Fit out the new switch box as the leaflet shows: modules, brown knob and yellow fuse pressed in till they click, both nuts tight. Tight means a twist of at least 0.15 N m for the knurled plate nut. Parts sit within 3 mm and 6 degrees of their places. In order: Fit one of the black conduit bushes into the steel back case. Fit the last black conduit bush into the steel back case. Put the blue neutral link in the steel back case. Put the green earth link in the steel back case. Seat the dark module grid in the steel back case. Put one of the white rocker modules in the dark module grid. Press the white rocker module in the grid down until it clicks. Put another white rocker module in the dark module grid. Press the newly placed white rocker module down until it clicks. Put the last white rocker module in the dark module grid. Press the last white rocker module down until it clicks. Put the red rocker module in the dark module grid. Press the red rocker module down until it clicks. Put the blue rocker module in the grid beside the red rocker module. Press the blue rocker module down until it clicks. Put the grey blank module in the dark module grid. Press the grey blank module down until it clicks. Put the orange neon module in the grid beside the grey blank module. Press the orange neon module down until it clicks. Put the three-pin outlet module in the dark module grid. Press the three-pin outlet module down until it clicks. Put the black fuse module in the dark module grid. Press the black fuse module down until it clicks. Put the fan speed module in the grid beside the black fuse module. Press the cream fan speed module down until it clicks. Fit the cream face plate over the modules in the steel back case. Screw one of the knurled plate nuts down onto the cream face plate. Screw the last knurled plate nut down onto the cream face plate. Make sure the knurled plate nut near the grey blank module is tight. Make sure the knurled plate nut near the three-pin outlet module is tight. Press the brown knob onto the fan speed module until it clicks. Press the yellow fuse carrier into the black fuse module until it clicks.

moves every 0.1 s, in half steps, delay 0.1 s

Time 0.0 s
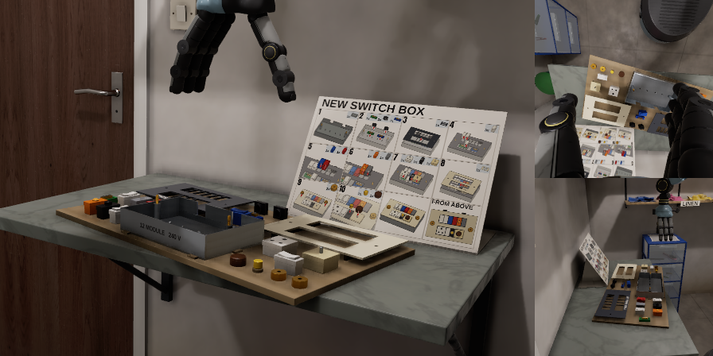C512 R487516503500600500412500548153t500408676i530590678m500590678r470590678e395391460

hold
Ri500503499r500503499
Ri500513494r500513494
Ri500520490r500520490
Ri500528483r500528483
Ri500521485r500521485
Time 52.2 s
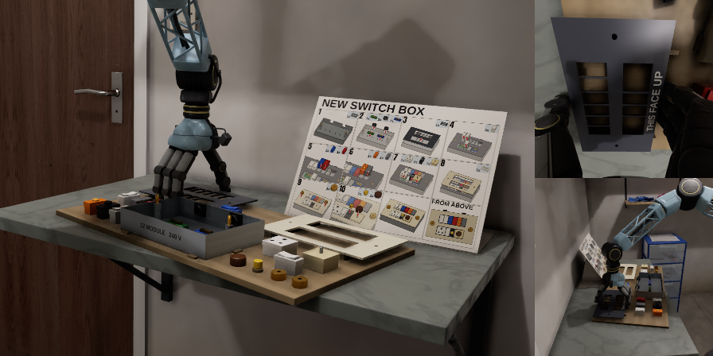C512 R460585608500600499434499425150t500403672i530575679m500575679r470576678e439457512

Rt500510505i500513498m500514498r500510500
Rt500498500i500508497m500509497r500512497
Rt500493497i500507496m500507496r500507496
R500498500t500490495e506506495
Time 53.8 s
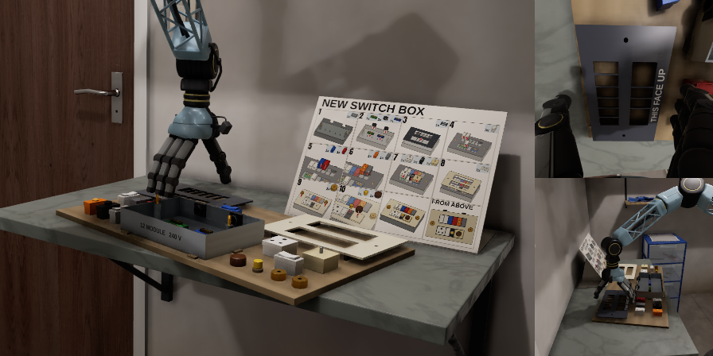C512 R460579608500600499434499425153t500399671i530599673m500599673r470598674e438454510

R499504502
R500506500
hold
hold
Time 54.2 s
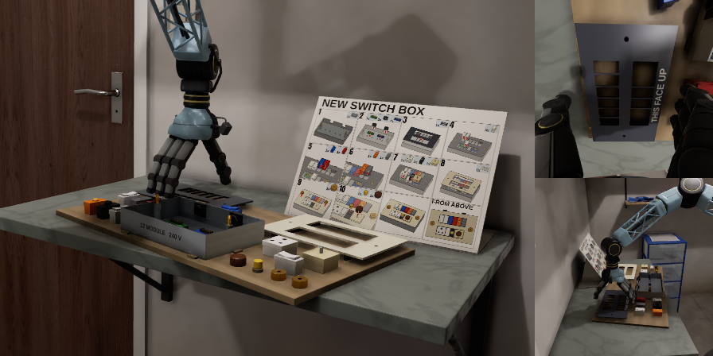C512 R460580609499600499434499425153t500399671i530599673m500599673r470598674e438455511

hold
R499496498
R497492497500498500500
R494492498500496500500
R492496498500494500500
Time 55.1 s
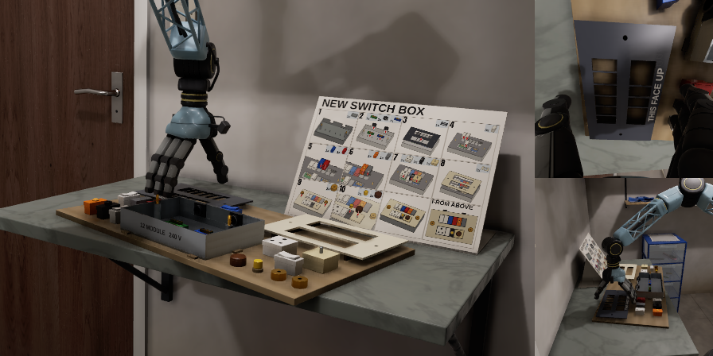C512 R459579608500600499436499423153t500399671i530599673m500599673r470598674e438454510

R500502500500498500500
R500500500
hold
hold
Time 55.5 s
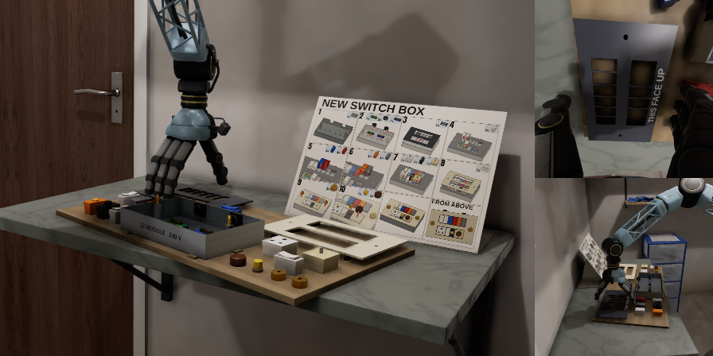C512 R459580608500600499437499422153t500399671i530599673m500599673r470598674e438454510

R500504500t500502501i500499501m500499501r500498501
R502512501t500505503i500495503m500495503r500495503
R502520499t500504503r500495503
R501524498i500494503m500494503r500495503
R500520500t500504502i500495502m500495502r500495502
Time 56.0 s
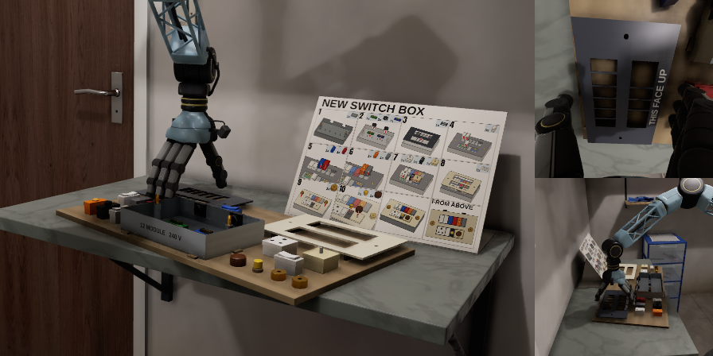C512 R459582608499600499437499422153t500402673i530595675m500595676r470595676e439456511

R500516500t500505503i500496502m500495502r500495502
Rt500505502i500497501r500495501
Rt500504501i500495501m500495501r500495500
Rt500504500i500494500m500494500r500495500
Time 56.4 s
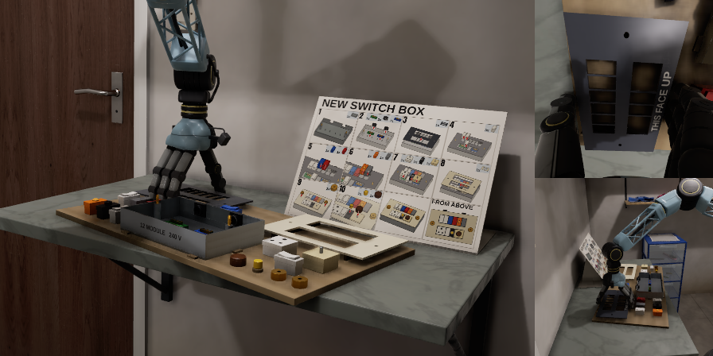C512 R459586608500600499437499422153t500406676i530590678m500590678r470589678e439458512

R500500500499500502500t500502500i500495500r500495500
Rt500503500i500495500m500496500r500495500
Rt500505500i500495500m500495500r500495500
Rt500503500i500495500m500495500r500501500
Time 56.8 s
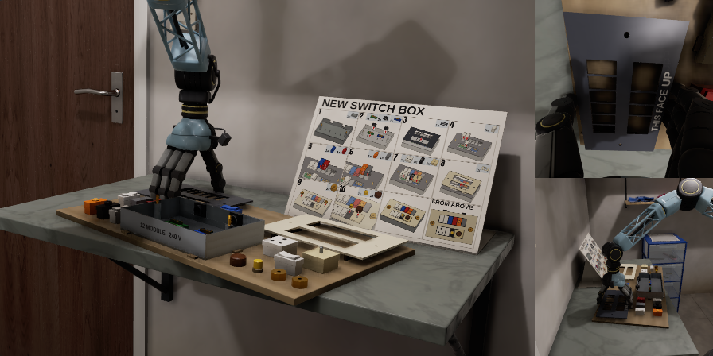C512 R459586608499600499437498422150t500410676i530583678m500583678r470582678e439458512

Rt500501501i500499500m500501500r500499500
Rt500507503i500498501m500498501r500496501
Rt500514505i500495502m500495502r500492502
Rt500518505i500492502m500491502r500491502
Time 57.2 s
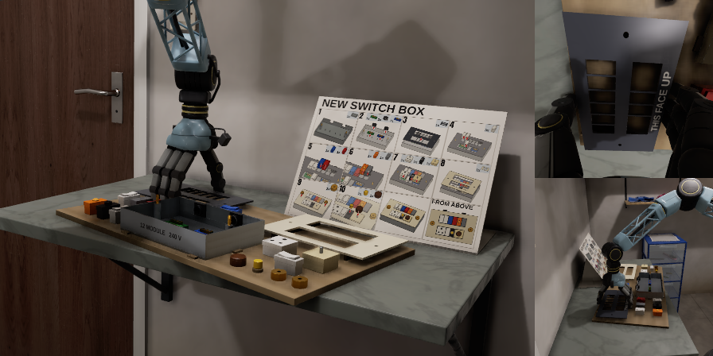C512 R459585608499600499437499422147t500411676i530581678m500581678r470581678e439458512

Ri500491502
Rt500517504i500491502r500491502
hold
R498492499i500491502
R499480496
R501460484
R504444466
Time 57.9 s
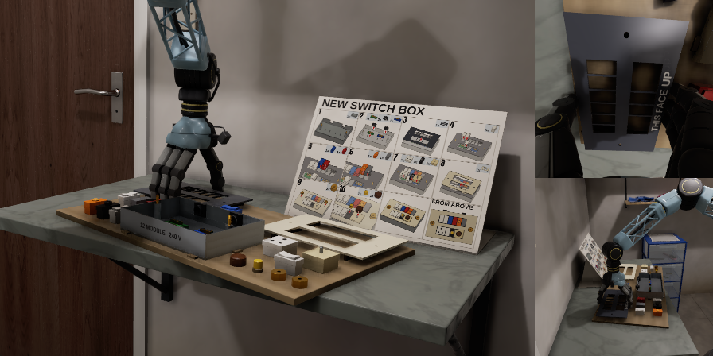C512 R459584608499600499437498422145t500413676i530581678m500581678r470581678e439457511

R506432443
R508432423e499436425
R509444407e500438415
R509460396e499444412
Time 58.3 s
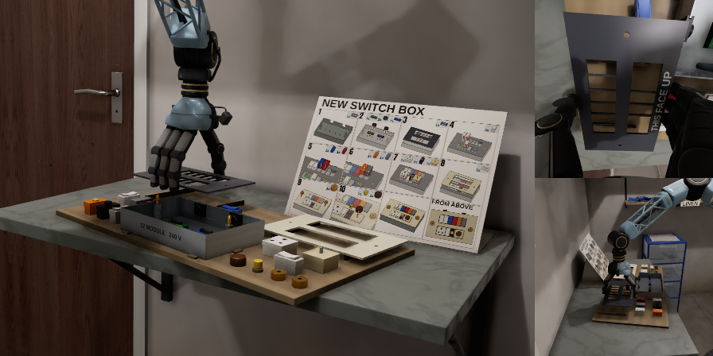C512 R460571597499600499437499422145t500413676i530581678m500581678r470581678e438445500

R509478390e499452412
R511492384500502500500e499458412
R512500381
R511502382499504502500
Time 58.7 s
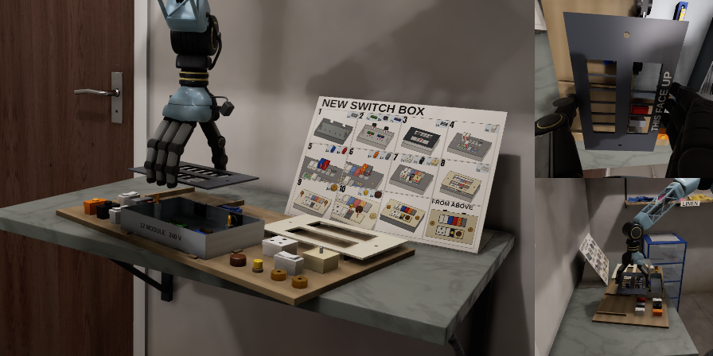C512 R462566574500600500437500423145t500413676i530581678m500581678r470581678e438434481

R510506388
R510508395498504501500
R506512414498504501500
R505512439
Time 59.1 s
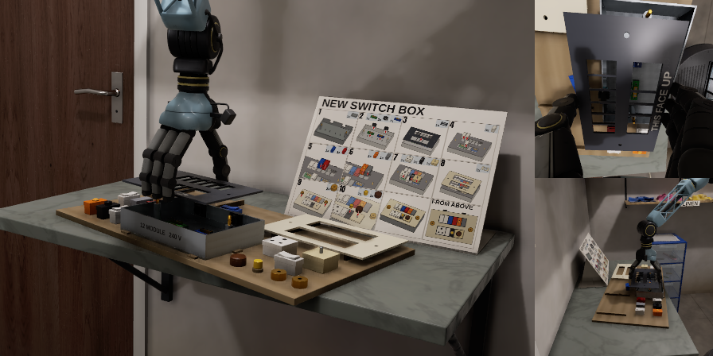C512 R465567550499600500435499424145t500413676i530581678m500581678r470581678e436427465

R503514468
R502512486500502500500
R499508496
R501506498
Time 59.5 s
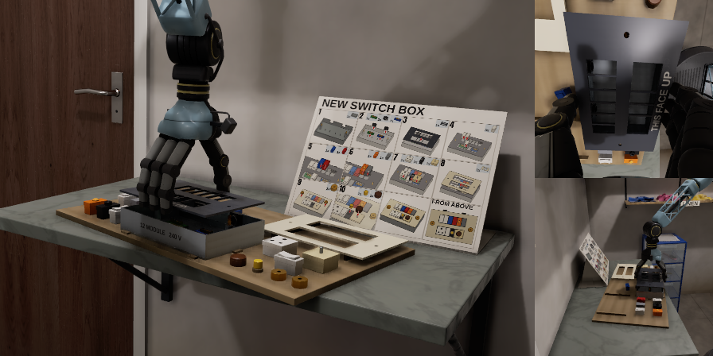C512 R466570542499600500433499425145t500413676i530581678m500581678r470581678e436426460

R500502500
hold
hold
hold
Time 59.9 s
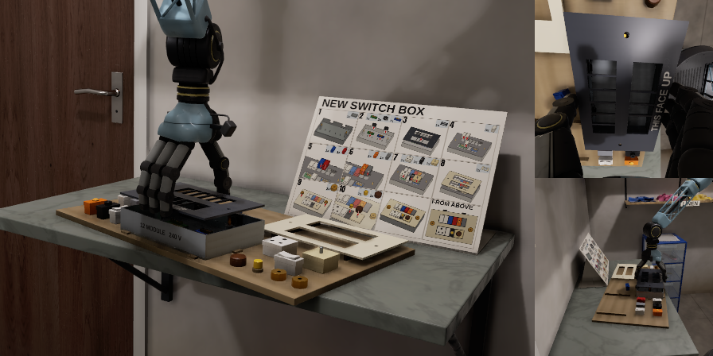C512 R466571542499600499433499425145t500413676i530581678m500581678r470581678e436426460

R500500500
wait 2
R500502500
R499506502500498500500
R501508502
R502510501
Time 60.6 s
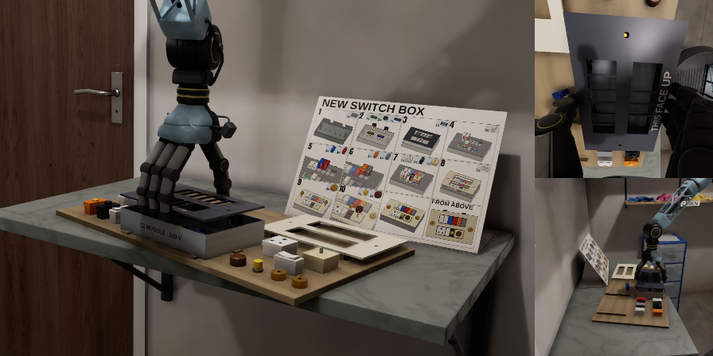C512 R466572542499600499434499425145t500413676i530581678m500581678r470581678e436427460

R500510500
R500510500
R499508502
R500508500
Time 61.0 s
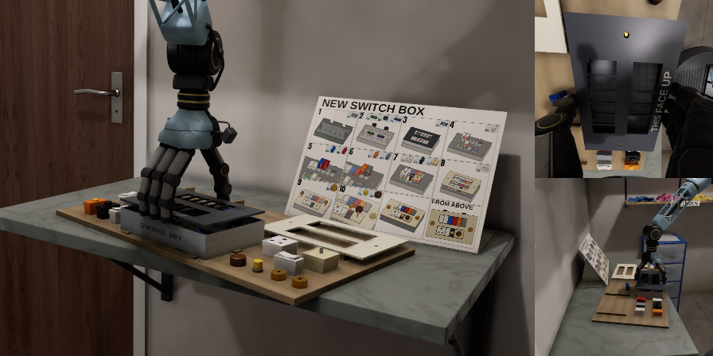C512 R466574542499600499434499425145t500413676i530581678m500581678r470581678e437428461

R500510500e506510500
R498510499e506512500
R500510500
R500508500
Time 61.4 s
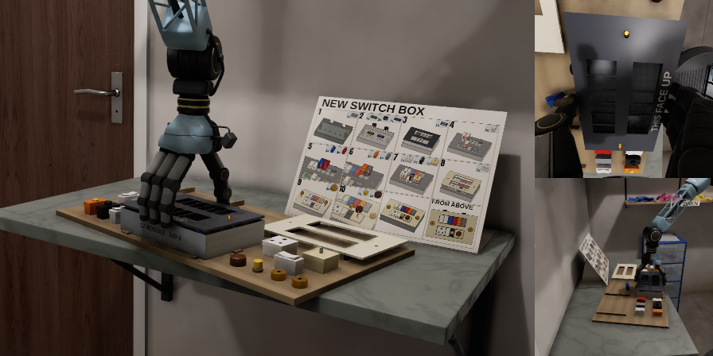C512 R466576542499600499434499425145t500413676i530581678m500581678r470581678e438430461

R499508502
R500510500
hold
R500500500
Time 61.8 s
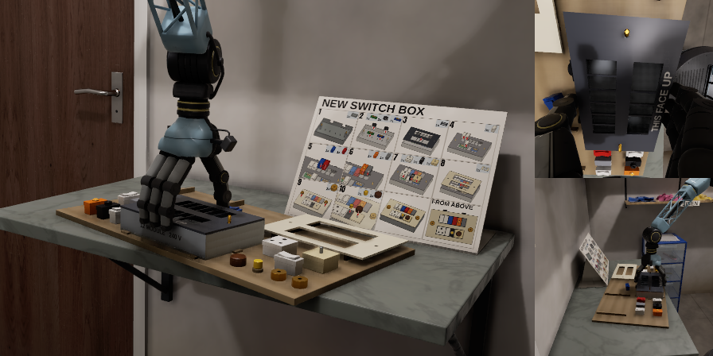C512 R466577542499600499434499425145t500413676i530581678m500581678r470581678e439431461

hold
R500500500
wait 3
R500500500500498500500t500513504m500493502r500491502
Rt500505502i500496501m500497501r500496501
Rt500499500i500501500m500501500r500501500
hold
Ri500501500m500501500r500501500
R500498500500500500500t500500501i500501500m500501500r500501500
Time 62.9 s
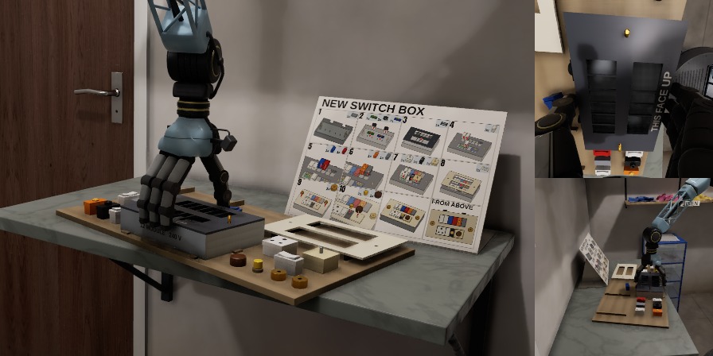C512 R466577542499600499435499424149t500411675i530583678m500583678r470582678e439431461

R500490500t500498500i500502500m500502500r500502500
R500482500t500495500i500507500m500507500r500507500
R498472499t500493498i500509499m500509499r500509499
R498468499t500492496i500510497m500510497r500511497
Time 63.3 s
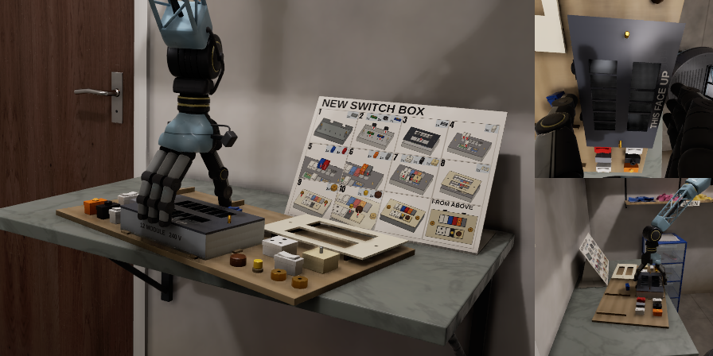C512 R466575542499600499434499424153t500406675i530588678m500588678r470588678e438430461

R500478500t500496497
Rm500504498
R500500500
hold
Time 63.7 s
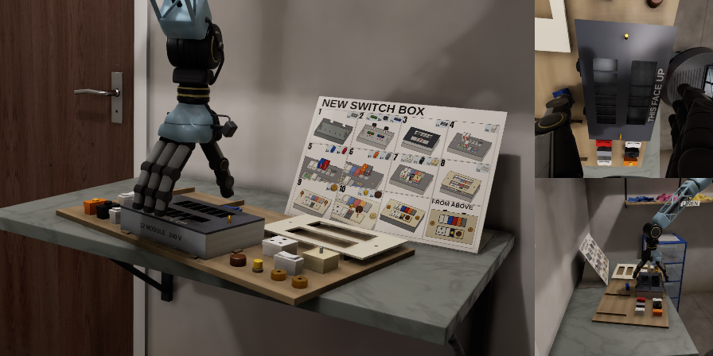C512 R466571542499600499435499424153t500402672i530596675m500596675r470596675e436427460

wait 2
Ri500502499r500502499
Rt500502502i500509496m500499501r500509495
Rt500504503i500519490m500497502r500519489
Rt500506504i500522486m500495503r500518489
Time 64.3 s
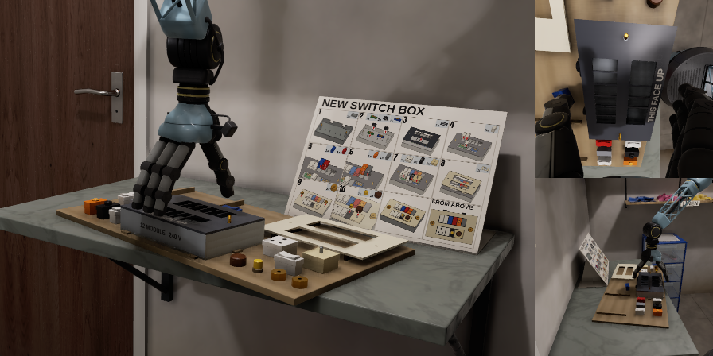C512 R466571542499600499435499424153t500401672i530599674m500596675r470599674e436427460

Ri500518487r500519487
Ri500511491m500497501r500512491
Ri500506495
Rt500501500
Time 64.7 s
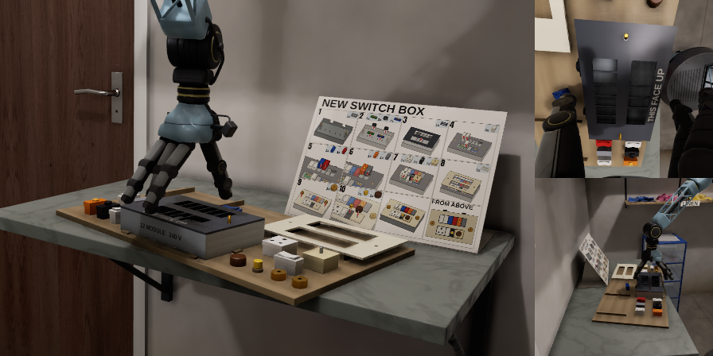C512 R466571542499600499435499424153t500406676i530622659m500591678r470622659e436427460

hold
R498498501t500503499m500496500
R495494503t500507500m500493500
R483488510t500509500m500490500
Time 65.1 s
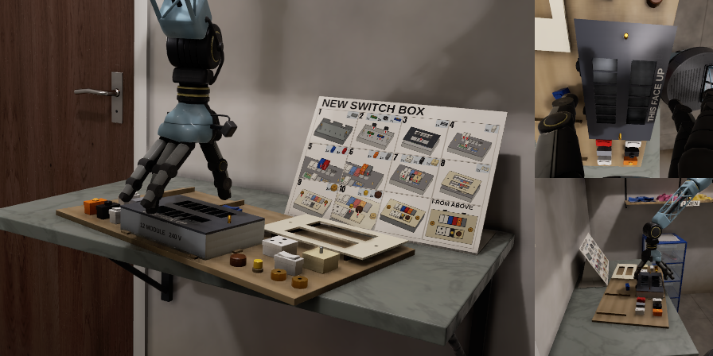C512 R465571542499600499435499424153t500410676i530624657m500588678r470624657e436427460

R468484518t500510500m500490500
R453484526t500510500m500490500
R443488531498500501500t500508500m500490500
R436492533t500507500m500489500
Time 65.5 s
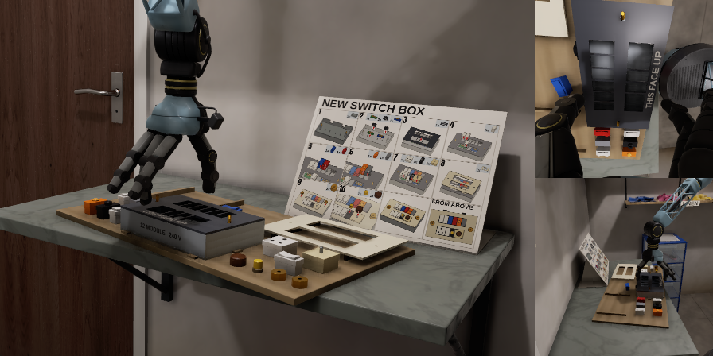C512 R458568546499600499434499424130t500422676i530624657m500575678r470624657e434424462

R434496535t500506499m500489500
R435498535t500506499m500489500
R435502535t500507499m500489500e492496535
R438510534499502502500t500508500m500489500
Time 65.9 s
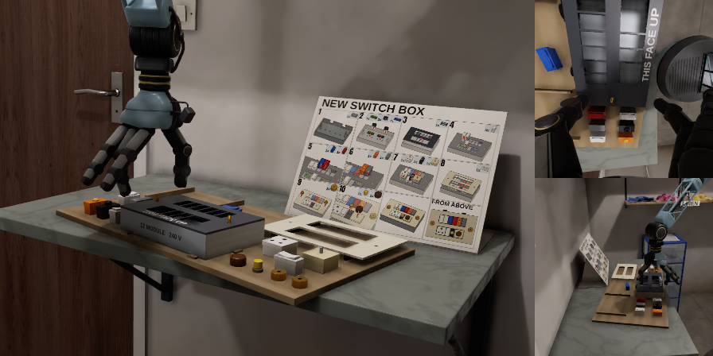C512 R444567553499600498434498425109t500429676i530624657m500561678r470624657e430420470

R439520532t500509500m500489500
R446526528t500509500m500490500
R456528523t500509500m500495500
R468524516t500509500m500496500
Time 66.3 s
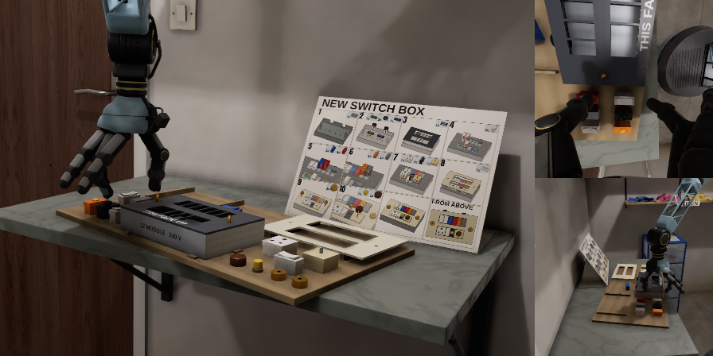C512 R432571560498600498434497425087t500438676i530624657m500549678r470624657e429421478

R480520511t500509500
R490514505t500509500
R497510503t500501500m500496500
R500506500t500504500i500496504m500489499r500496503
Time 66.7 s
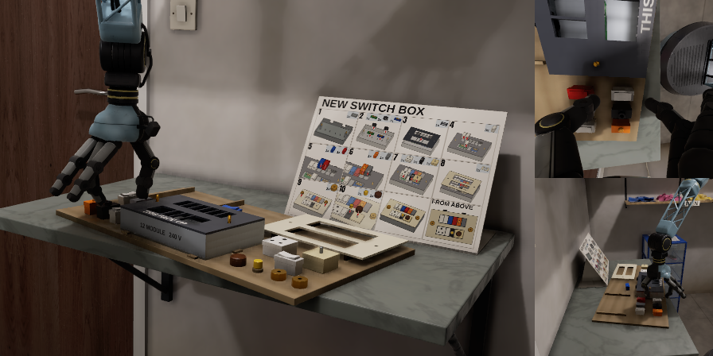C512 R428575562498600498434497425075t500448676i530624657m500546678r470624657e429423483

R500506500t500502500i500501500m500501500r500501500
Rt500503500m500501500r500501499
Rt500503500m500506500r500503498
Rm500503500
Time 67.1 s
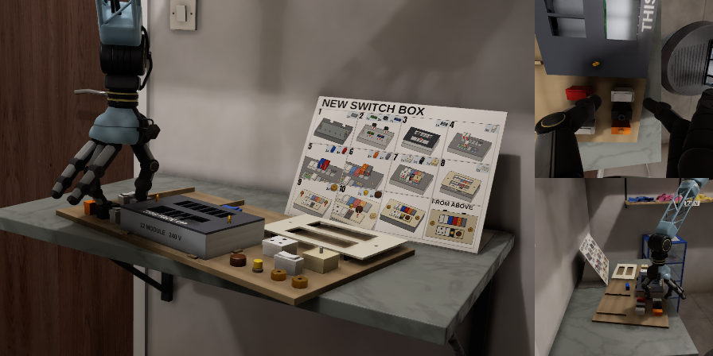C512 R428576562498600498434497425071t500450676i530624658m500544678r470624657e429423484

hold
hold
R500506500t500503500m500496500
R500512500t500507500m500493500
R500520500t500510500m500490500
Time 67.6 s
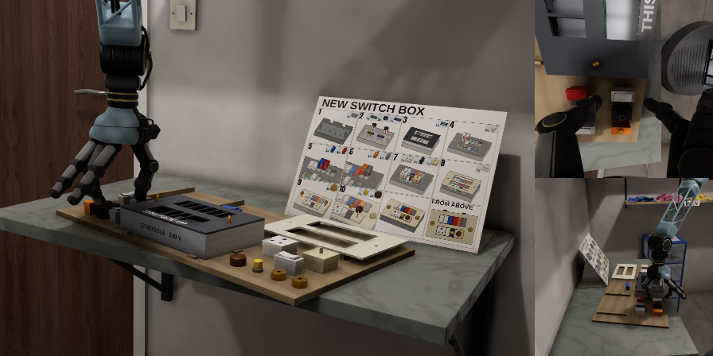C512 R428577562498600498434497425069t500453676i530624658m500544678r470625657e430424484

R500524500t500511500m500489500
R498522499t500512500m500488500
R500516500t500508500m500494500
R500508500t500504499i500499500m500495499r500499501
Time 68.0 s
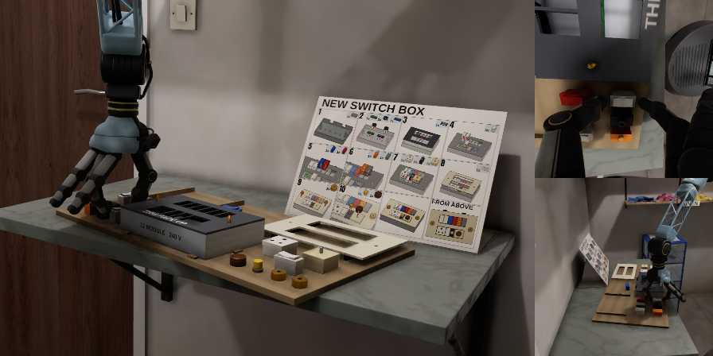C512 R428581562498600498434497425047t500463676i530624658m500533678r470625657e431426486

Rt500507498i500497503m500489497r500496504
Rt500511497i500493505m500482495r500492507
Ri500492506r500491507
Rt500512497i500492506m500482495r500492507
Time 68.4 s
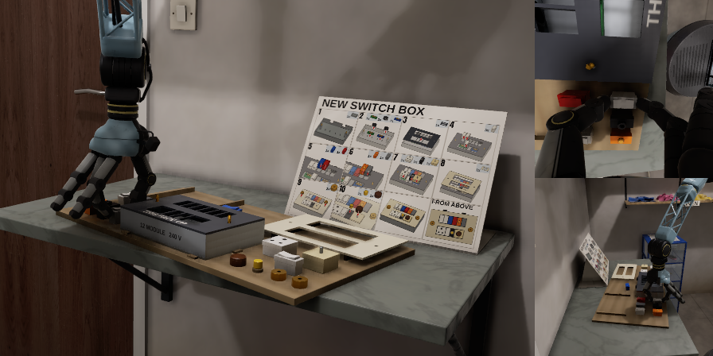C512 R428582562498600498434497425040t500467676i530619662m500530678r470621660e431426487

Ri500492505r500492506
Ri500492505r500492505
R501492498i500492505r500492505
R501480498i500492505r500494504
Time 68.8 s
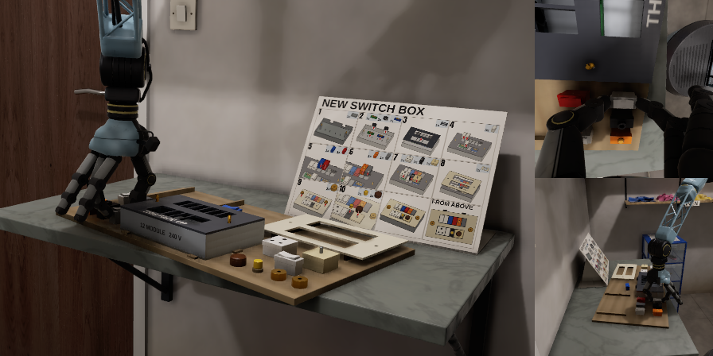C512 R428582562498600498434497425040t500467676i530608669m500529678r470611668e431426487

R508456494i500492505r500493504
R518436487e486470454
R533424474e485466437
R547424460i500499500r500497501e485466429
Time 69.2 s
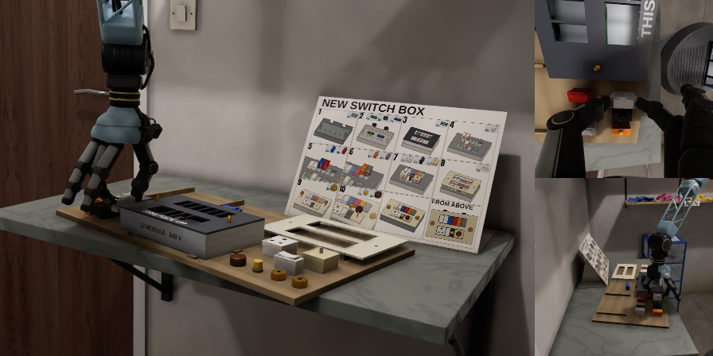C512 R430574560498600498434497425040t500467676i530600675m500529678r470602673e429422481

R565440448r500497501e492476427
R578464439i500499500r500497501e502492430
R584494435i500497501r500496502e514510437
R579512436
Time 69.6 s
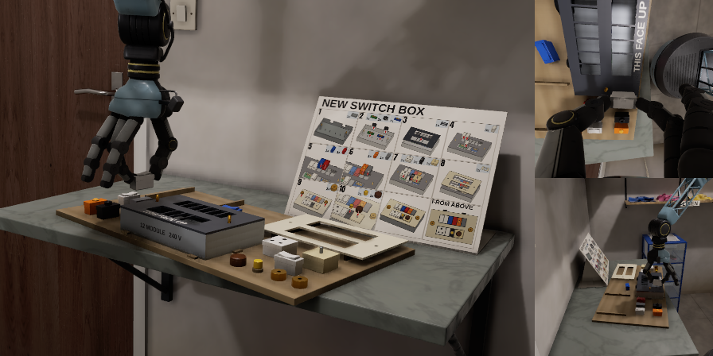C512 R443562550498600498434498425040t500467676i530598675m500529678r470598675e427417466

R564524446
R547526462
R526524481498500499500
R510518493
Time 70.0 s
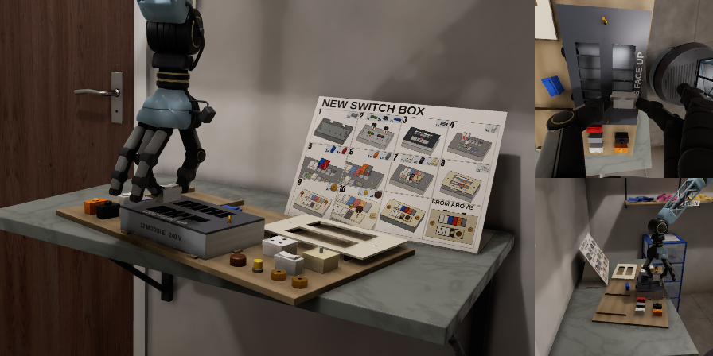C512 R457565539497600498434497425040t500467676i530596676m500529678r470595676e431421457

R502510499
R501506498
hold
hold
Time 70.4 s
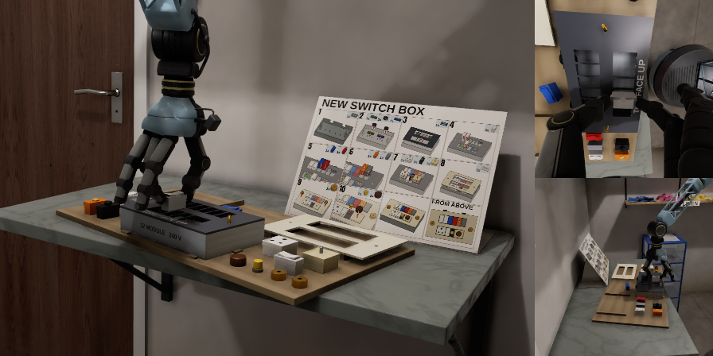C512 R458568538498600498434497425040t500467676i530596676m500529678r470595676e433422458

hold
hold
R498502499501500498500
R498506499502500499500
R500508500502500499500
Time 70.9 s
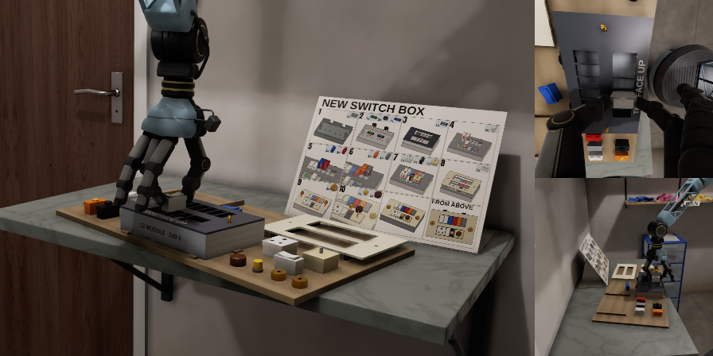C512 R458569538498600498434497425040t500467676i530596676m500529678r470595676e433422458

R502508501
R499510502
R498510501
R500510500
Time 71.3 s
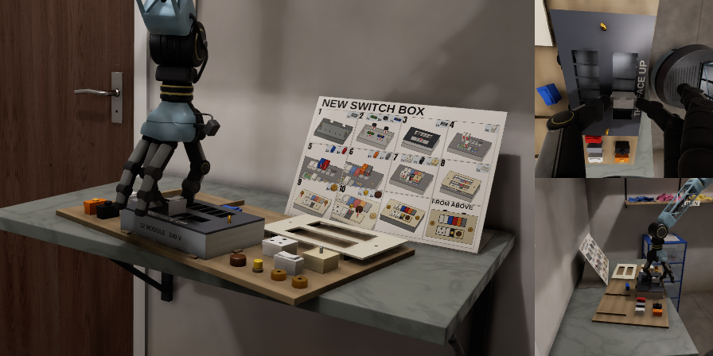C512 R458571538499600499434498425040t500467676i530596676m500529678r470595676e433423458

R501510498
R500508500
R500506500
R500504500
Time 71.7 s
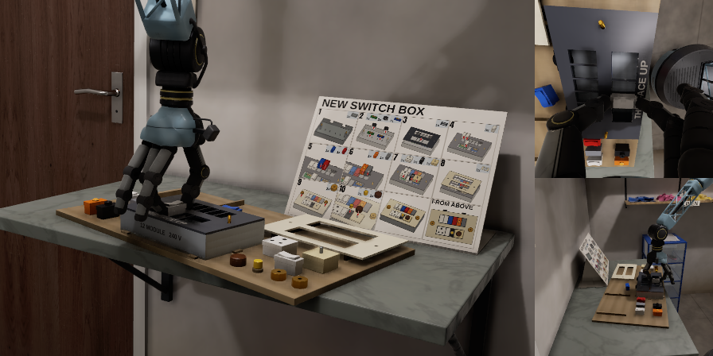C512 R458573538499600499434498425040t500467676i530596676m500529678r470595676e434424459

hold
hold
R500500500
hold
hold
